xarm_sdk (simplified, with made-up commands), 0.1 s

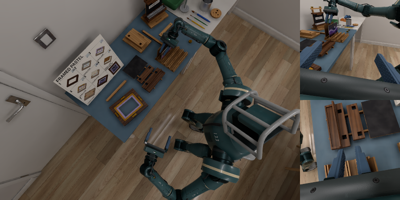R 544 -406 173, 25 57 -79, 94 -35 4, 22. L 398 134 225, -6 -100 -7, -98 8 -20, 110. Base. Camera 449 179 1154, 7 -23 -97, -95 -31 0
right.set_servo_cartesian([543.8, -406.2, 173.5, 176.8, -38.1, 71.6])
right.set_gripper_position(170)
left.set_servo_cartesian([398.3, 133.8, 225.4, -109.5, -77.9, -164.6])
left.set_gripper_position(850)
base.move(0.0, 0.0, 0.0)

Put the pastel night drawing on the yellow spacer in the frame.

right.set_servo_cartesian([536.8, -447.6, 174.6, 179.6, -37.7, 70.4])
left.set_servo_cartesian([398.5, 133.8, 225.3, -109.6, -77.9, -164.5])
